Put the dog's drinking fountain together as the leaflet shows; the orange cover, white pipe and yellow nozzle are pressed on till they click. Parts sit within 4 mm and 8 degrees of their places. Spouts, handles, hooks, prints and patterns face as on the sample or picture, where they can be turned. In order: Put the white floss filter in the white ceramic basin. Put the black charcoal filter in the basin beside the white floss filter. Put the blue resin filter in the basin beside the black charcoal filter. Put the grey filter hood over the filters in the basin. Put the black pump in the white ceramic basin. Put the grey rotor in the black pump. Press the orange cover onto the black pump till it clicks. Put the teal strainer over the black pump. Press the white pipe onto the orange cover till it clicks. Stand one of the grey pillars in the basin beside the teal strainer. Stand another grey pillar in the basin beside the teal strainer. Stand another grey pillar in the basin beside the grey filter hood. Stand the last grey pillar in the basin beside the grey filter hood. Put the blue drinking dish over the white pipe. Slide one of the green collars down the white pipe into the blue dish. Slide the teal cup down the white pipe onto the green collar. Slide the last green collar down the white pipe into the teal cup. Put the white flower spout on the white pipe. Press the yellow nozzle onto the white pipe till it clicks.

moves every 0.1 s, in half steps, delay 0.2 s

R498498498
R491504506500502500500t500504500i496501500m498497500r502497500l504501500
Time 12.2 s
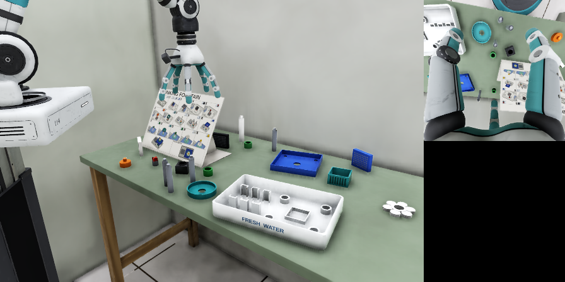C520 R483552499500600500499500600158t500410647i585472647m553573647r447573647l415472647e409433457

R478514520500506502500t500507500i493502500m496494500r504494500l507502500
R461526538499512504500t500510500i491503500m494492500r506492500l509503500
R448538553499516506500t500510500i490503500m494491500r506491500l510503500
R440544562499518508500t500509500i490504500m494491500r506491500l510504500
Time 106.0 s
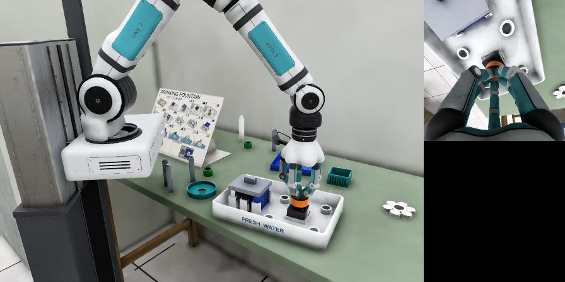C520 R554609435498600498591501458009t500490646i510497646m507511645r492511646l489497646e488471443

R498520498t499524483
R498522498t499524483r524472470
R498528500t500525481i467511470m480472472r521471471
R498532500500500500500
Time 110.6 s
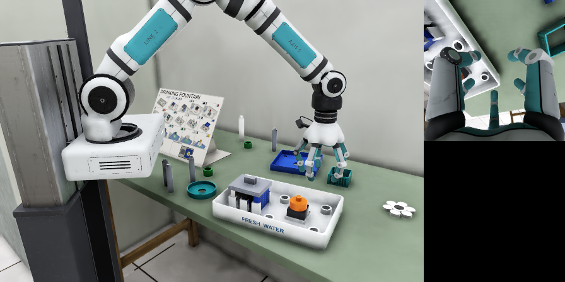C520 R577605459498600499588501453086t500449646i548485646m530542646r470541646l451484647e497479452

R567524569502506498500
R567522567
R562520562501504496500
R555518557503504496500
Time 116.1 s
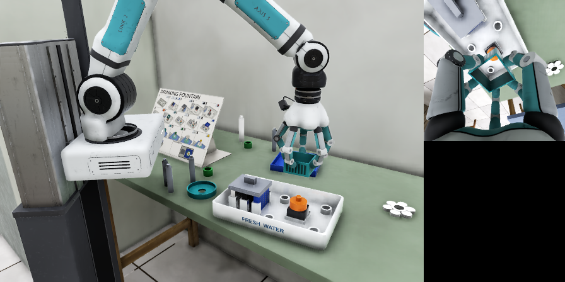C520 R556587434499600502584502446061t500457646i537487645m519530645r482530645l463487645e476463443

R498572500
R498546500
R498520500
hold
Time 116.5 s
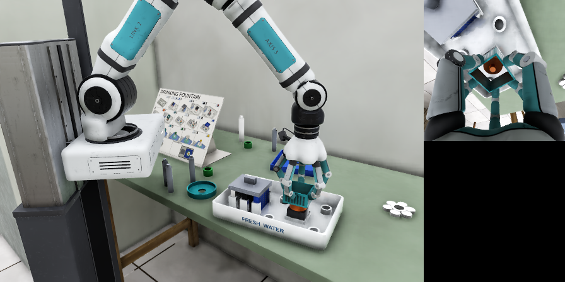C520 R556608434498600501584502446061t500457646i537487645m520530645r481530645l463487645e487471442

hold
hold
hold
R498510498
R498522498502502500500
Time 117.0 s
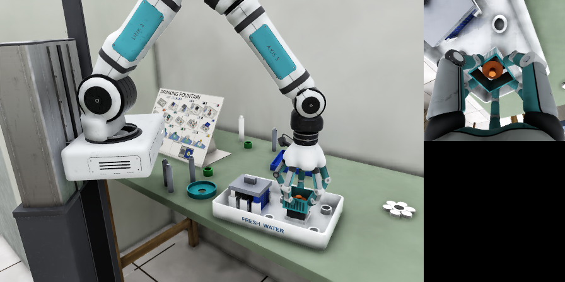C520 R556610434499600501584501446061t500457646i537487645m520530645r481530645l463487645e489472442

R498526498
R498524498
R498520498t500530486i464512480m502468487r497468487l535512481
R498516500
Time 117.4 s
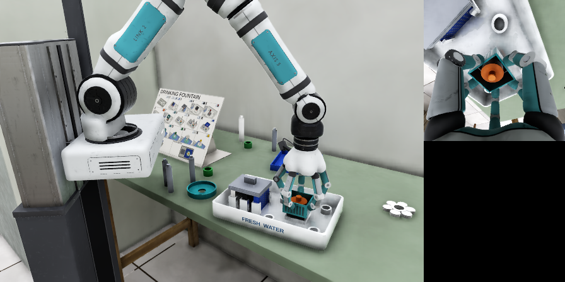C520 R556614434499600502583502445061t500457646i537487645m520530645r481530645l463487645e491474441

R498514500
R498512500
R498508498
hold
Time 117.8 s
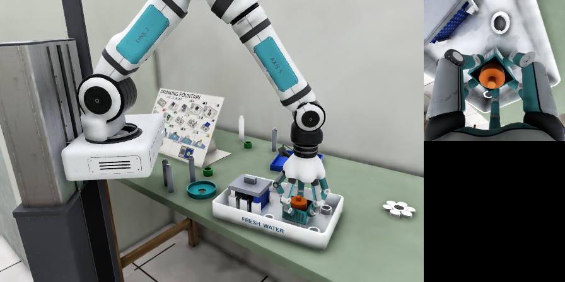C520 R556619434499600502583502445061t500457646i537486645m520530645r481530645l463487645e494476441

hold
R498500500t500510497i483506493m504489497r495488497l516505494
Rt500475500i514495502m508511502r492511502l486495502
Rt500472501i515495503m509513503r491512503l485495503
Rt500471500i516496502m509513503r491513503l484496502
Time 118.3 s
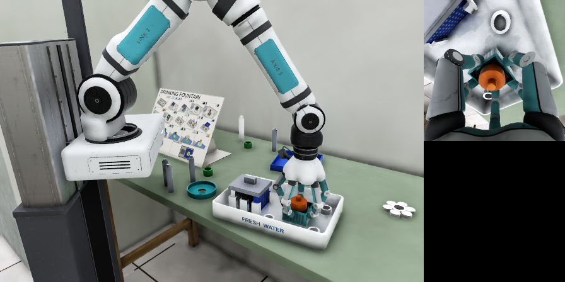C520 R556620434499600502583502445061t500456646i537486645m519530645r481530645l463486645e494477441

Rt500489499i514496500m509512501r492512501l486497500
Rt500503499i512498498m508509499r492509499l489498498
Rt500509501i508498499m508508499r492508499l492498499
Ri504500499m505505499r494506499
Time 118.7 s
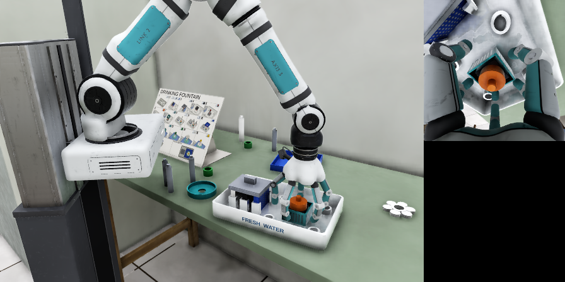C520 R556620434499600502583502445102t500427646i553481648m529543648r472543648l447482648e494477441

Ri501500500
Rr498501500
hold
Rr499500500
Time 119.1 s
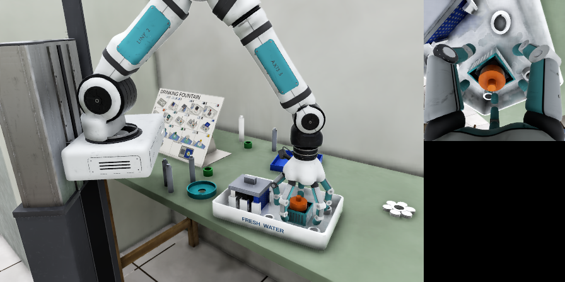C520 R556620434499600502583502445111t500436647i560480646m536551647r464551647l440480647e494477441

R498494500t500502500i498501500m499499500r501499500l501501500
R498476500t500505500i495502500m497496500r503496500l505502500
R498452502t500508500i492503500m495493500r505493500l508503500
R496428522t500510500i490504500m494491500r506491500l510503500
R491420547t500511500i489504500m493490500r507490500l511504500
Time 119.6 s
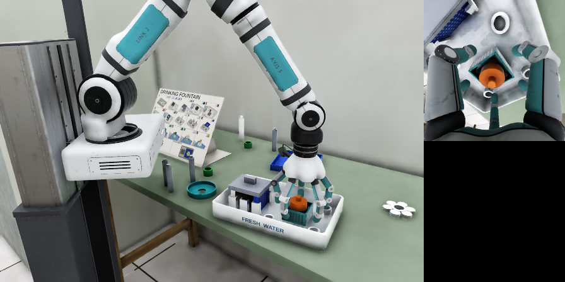C520 R556617434499600502583502445106t500439647i558481646m535549647r464549647l442481647e493476441

R486442577t500511500i489504500m493490500r507490500l511504500
R484470599t500511500i489503500m493490500r507490500l511504500
R484488609t500511500i489503500m493490500r507490500l512504500
R482492609t500512500i489503500m493490500r507490500l512504500
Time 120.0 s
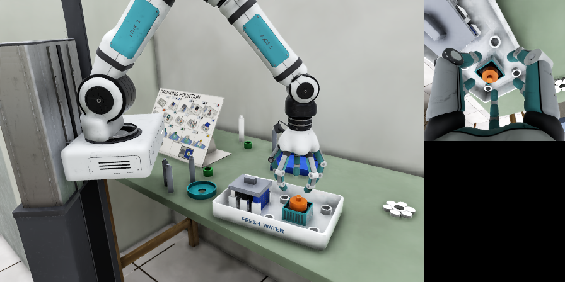C520 R554603446499600502583502445079t500452647i546485647m528538647r472538647l454485647e484468446

R482490609t500512500i489504500m493490500r507490500l512504500
R482490609t500512500i489504500m493490500r507490500l511504500
R482492609t500506500i490503500m497495500r504496500l505502500
R482492609t500505500i495501500m497496500r504496500l506502500
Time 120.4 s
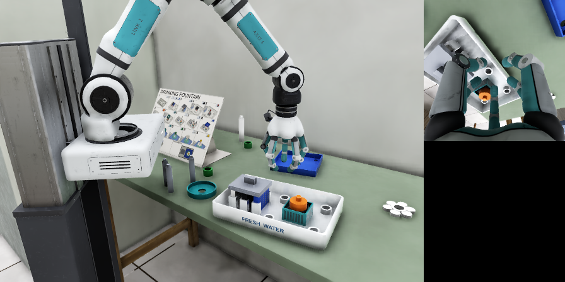C520 R551601470499600501583502445051t500466647i533489647m520527647r480527647l467490647e481466455

R482492609500500500500t500503499i497501499m498497499r502497499l504501499
R482492609t500509496i491503495m493490495r507490495l512503495
R482492609t500501499i499500499m499499499r501499499l501500499
R482490609t500499501i500500501m501501501r499501501l499500501
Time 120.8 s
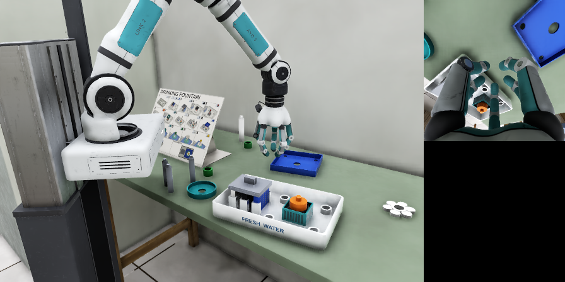C520 R547600497499600500583501445035t500474646i525492646m515520646r485521646l475492646e479467467

R482490609
R482490609
R482492609
R482492609
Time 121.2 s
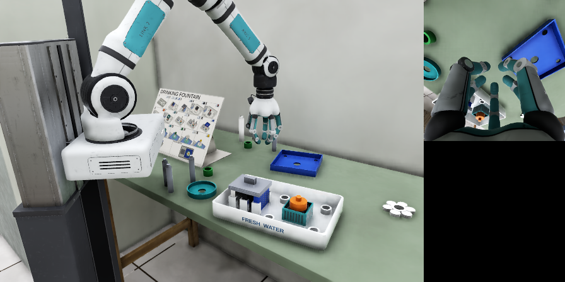C520 R544599518499600500583501445036t500474647i525492646m515521647r485521646l475492646e478469475

R483492607
R483490607
R480490608
R482490609500498498500
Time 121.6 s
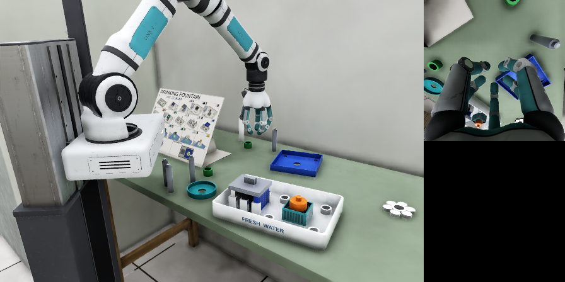C520 R540597545499600500583501445037t500473647i525492646m516521647r484521647l475492647e478476488

R482492609
R482492609
R482492609
R483490607
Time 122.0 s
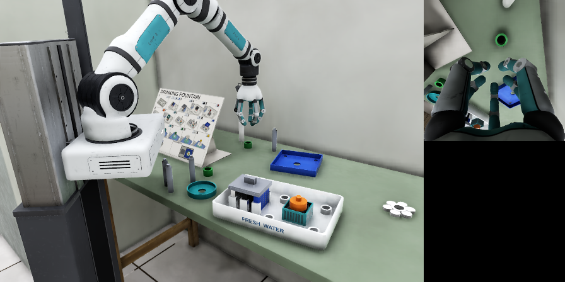C520 R536596569499600500584500445037t500473647i525492646m516521647r484521647l475492647e478484500

R482490600
R483492592
R487494569
R492496543
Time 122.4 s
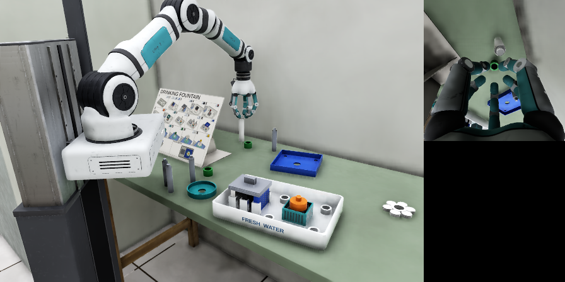C520 R533594588499600500584500445037t500473647i525492646m516521647r484521647l475492647e478494509

R497494518
R497496504500500500500
hold
hold
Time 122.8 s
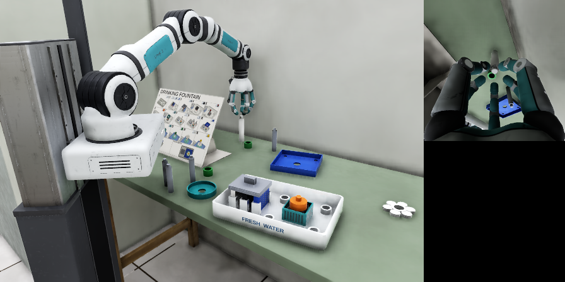C520 R532594597499600500584500445037t500473647i525492646m516521647r484521647l475492647e478502515

R498516498
R498536498
R498550498
R498552498
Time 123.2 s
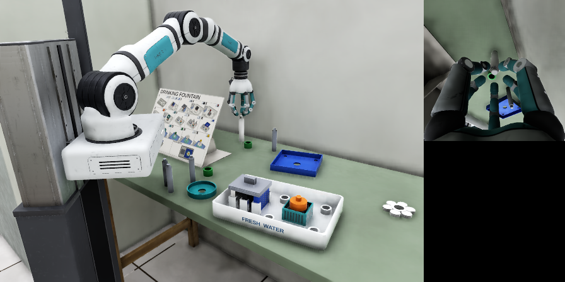C520 R532596597499600500584500445037t500473647i525492646m516521647r484521647l475492647e478503515

R498552498
R498554498
R498554498
R498552498502500498500
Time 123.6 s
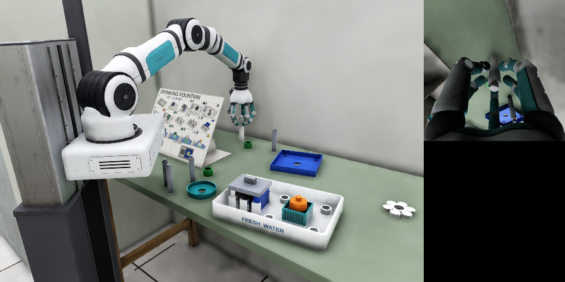C520 R532610597499600500584500445037t500473647i525492646m516521647r484521647l475492647e480510517

R498544498
R498534498
R496518497
hold
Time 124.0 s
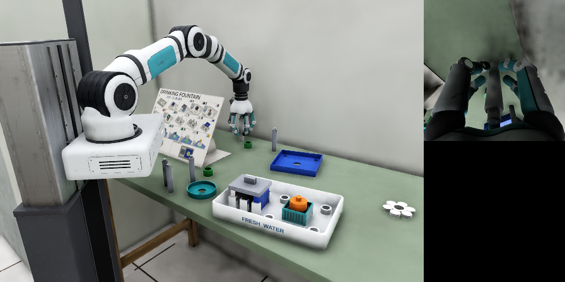C520 R533619597500600500584500445037t500473647i525492646m516521647r484521647l475492647e481514519

hold
R498496498
hold
hold
R499496496
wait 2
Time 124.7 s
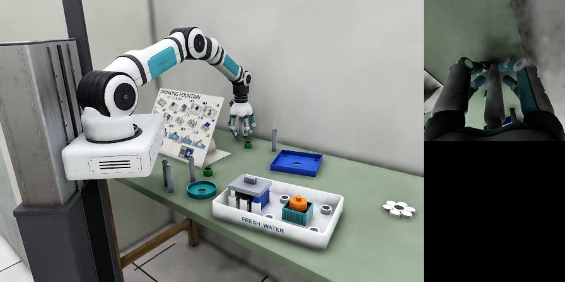C520 R532621597500600500584500445037t500473647i525492646m516521647r484521647l475492647e481515519

hold
Rt500503500i499501500m498498500r501498500l502500500
Rt500506500i495502500m496495500r503496500l505501500
Rt500509500i492503500m494493500r505493500l509502500
Rt500511500i490503500m494491500r507491500l511503500
Rt500506500i489503500m496495500r507491500l511504500
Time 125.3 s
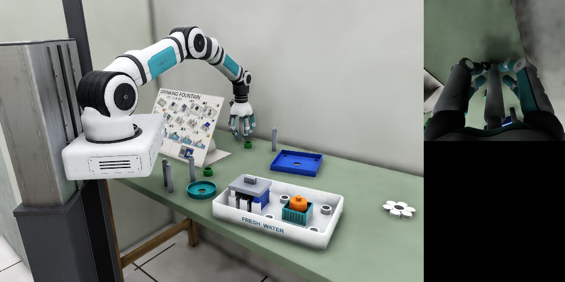C520 R532620597500600500584500445033t500476647i524492647m514520647r485520647l476492647e481515519

Rt500501499i495502499m499499499r504495499l506502499
Rt500508495i492503494m493491493r506492494l509503494
Rt500519488i478507483m485479483r514481483l522508483
Rt500527482i466511472m478470472r521472472l533511472
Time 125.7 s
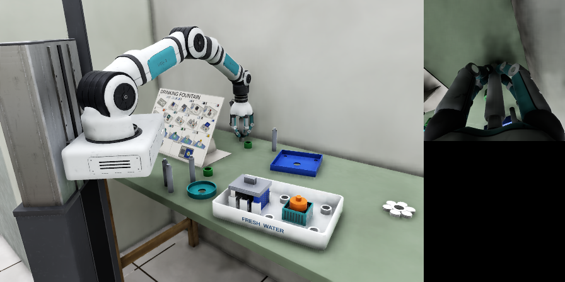C520 R532620597500600501584500445021t500482648i517494649m511515648r490515649l483494649e481515519

Rt500528480i465511470m477468469r522469469l535512470
R498492498t500527481i465511471m478468470r522470470
R498474498
R499454494
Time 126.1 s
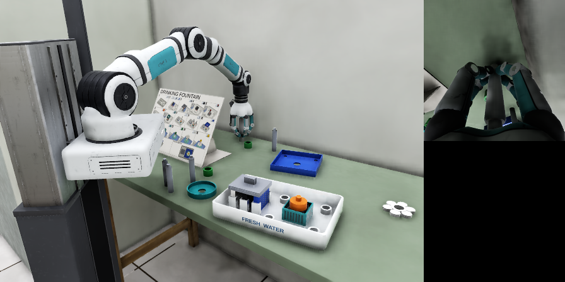C520 R532621597500600500584500445017t500484646i516495646m510514646r490513646l485495646e481515519

R499438482
R502432466
R505442438
R510460410
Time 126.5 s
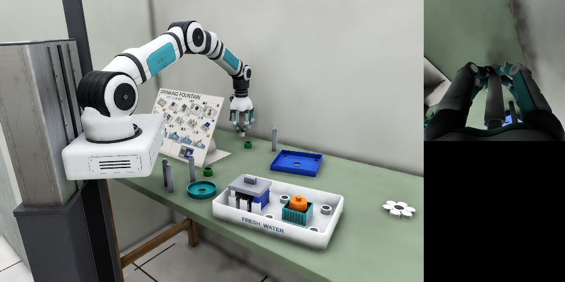C520 R533611594500600501584500445017t500484646i516495646m510514646r490513646l485495646e480505515

R511476394
R512482388
R512486388498500500500
R512486388
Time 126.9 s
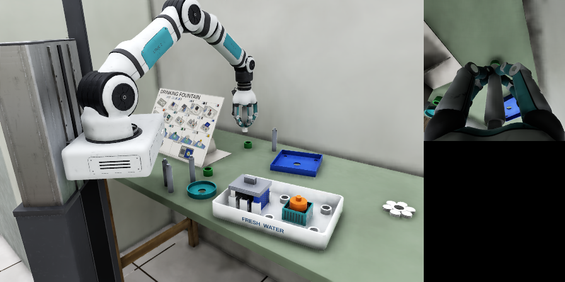C520 R535604579500600501584501445017t500484646i516495646m510514646r490513646l485495646e479492507

R512486388
R512484388
R512486388
R512486388
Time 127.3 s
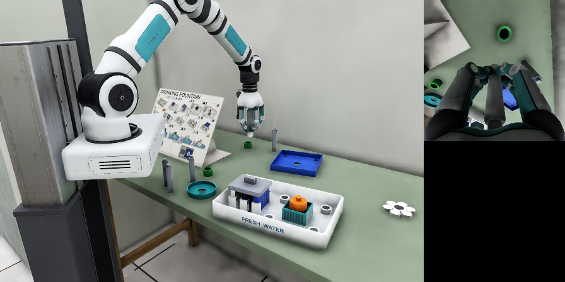C520 R538601555500600501584500445017t500484646i516495646m509514646r490513646l485495646e479480494

R512486388
R512484388
R512486388
R513486386
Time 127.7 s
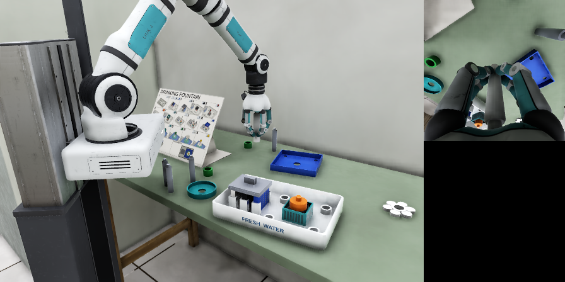C520 R541598528500600501584500445017t500484646i516495646m509514646r490513646l485495646e477470479

R515486387
R512486388
R512486388
R512486388
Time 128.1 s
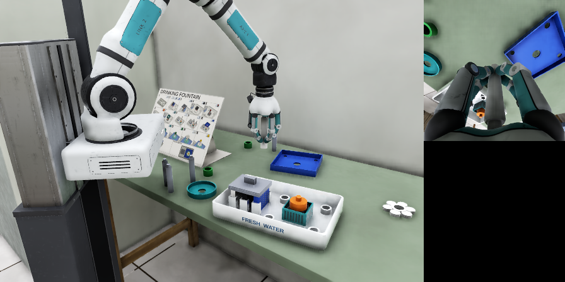C520 R544596504500600501584500445017t500484646i516495646m509514646r490513646l485495646e475465468

R512486388
R512486388
R512486388
R512486388
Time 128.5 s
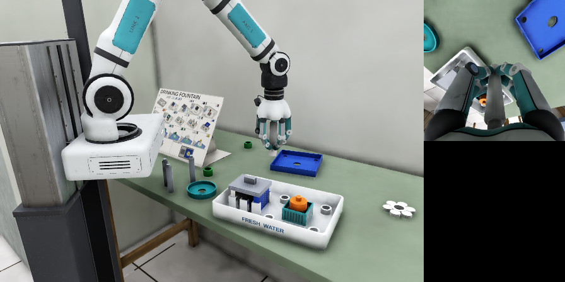C520 R547593480500600501584500445017t500484646i516495646m509514646r490513646l485495646e473462458

R512486388
R514486389
R514490391t500527482i466510472m480468470r523470469l534512471
R511498396
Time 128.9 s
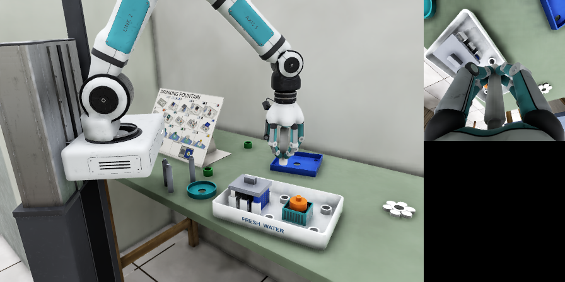C520 R550591459500600501584501445017t500484646i516495646m509514646r490513646l485495646e473462452

R507524416
R506548442
R503552470
R500538490
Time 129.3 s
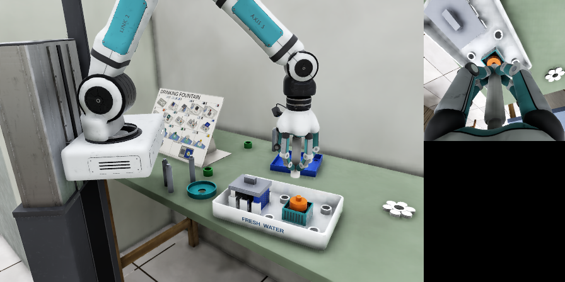C520 R553593437500600501584501445017t500484646i516495646m510514646r491513646l485495646e478464443

R496518499
hold
R498500500
hold
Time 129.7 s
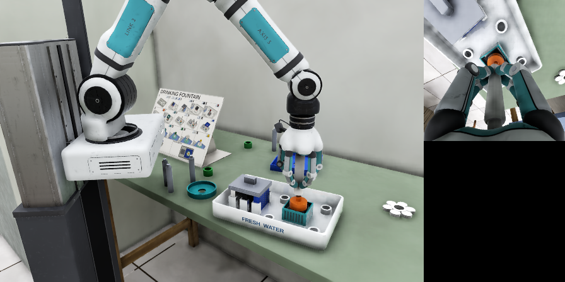C520 R553600434500600500584500445017t500484646i516495646m510514646r491513646l485495646e481466443

hold
R502502500
R504508503
R504514503
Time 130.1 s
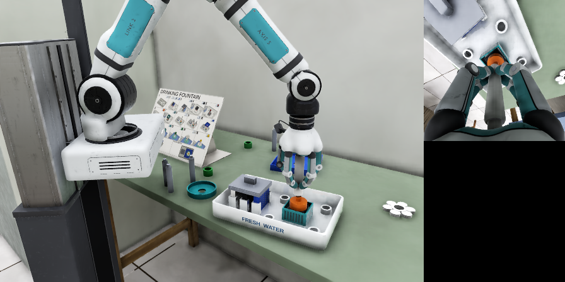C520 R553601434500600500584500445017t500484646i516495646m510514646r491513646l485495646e481466443

R500518500
R498520498
R496520497
R498520500
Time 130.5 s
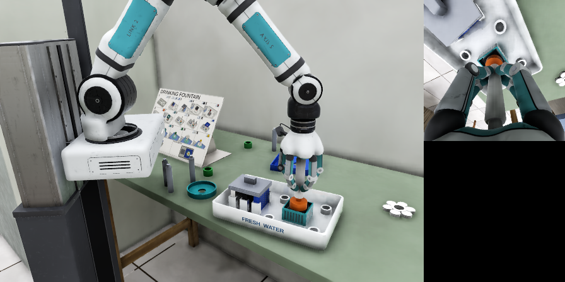C520 R554604435500600500584500445017t500484646i516495646m510514646r491513646l485495646e484468443

R498522500
R498530500t500527481i465511472m477469470r521470471
R498536500
hold
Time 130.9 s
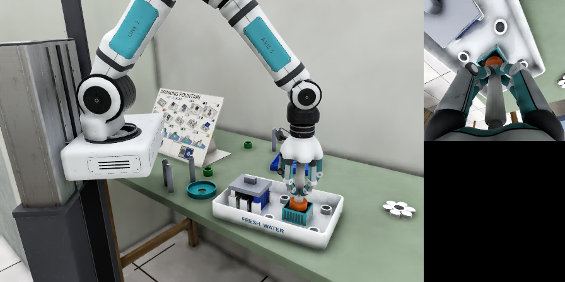C520 R554606435501600500584500445017t500484646i516495645m510513646r491513646l485495646e485469442

hold
R498522500
R498510500
R498500500
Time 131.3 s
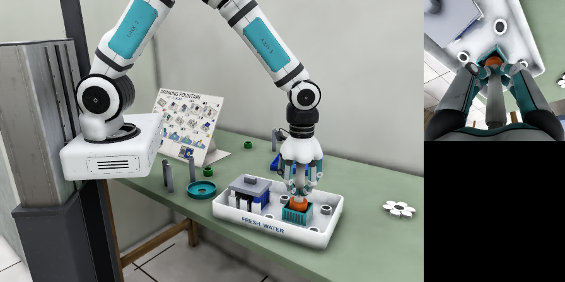C520 R554606435501600500584499445017t500485646i516495645m510514646r490513646l485495645e486469442

R498490500
R498490500
hold
R496494497
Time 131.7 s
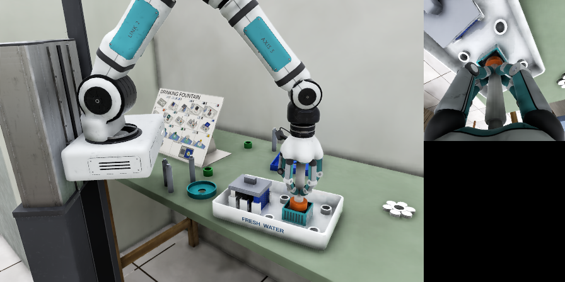C520 R554606435500600500584500445017t500485646i516495646m510514646r490513646l485495646e484469443

hold
hold
hold
R498502500
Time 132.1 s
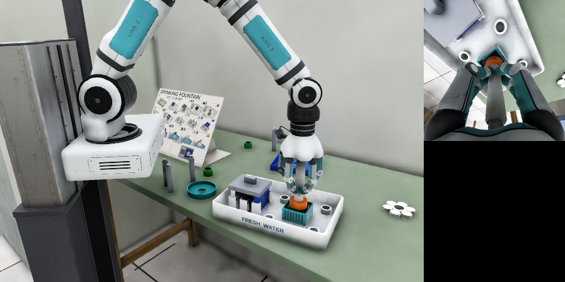C520 R554605435500600500584500445017t500485646i516495646m510514646r490513646l485495646e484468443

R498504500
R498506500
R498504500
hold
hold
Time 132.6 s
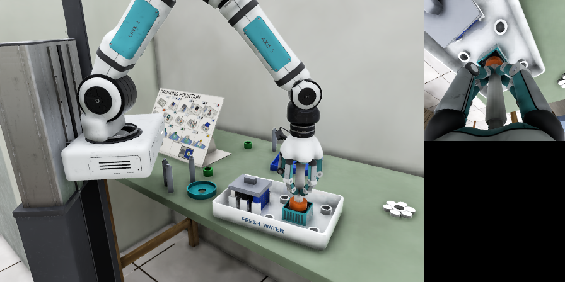C520 R554606435500600500584500445017t500485646i516495646m510514646r490513646l485495646e485469443

Rt500496498i501500498m499498497r500500498l499500498
R498502498t500491498i506498500m504505500r496506500l494498500
Rt500491498i507498500l493498500
Rt500490498i507498500m504506500r497506500l493499500
R498500500t500495501i508498500m505507500r495507500l492498500
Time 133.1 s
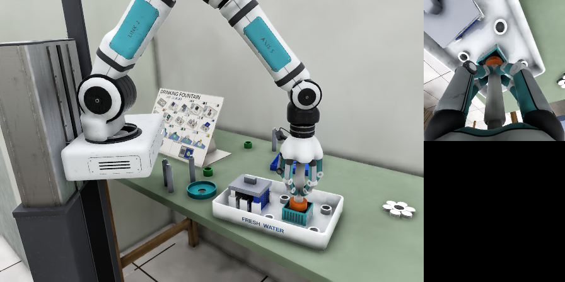C520 R554606435500600500584500445021t500481645i518494645m510515646r489515646l483494645e485469442

Rt500499503i505498501m503504501r497504501l495499501
Ri502499501m501502501r498502501l498499501
hold
Rm500499500
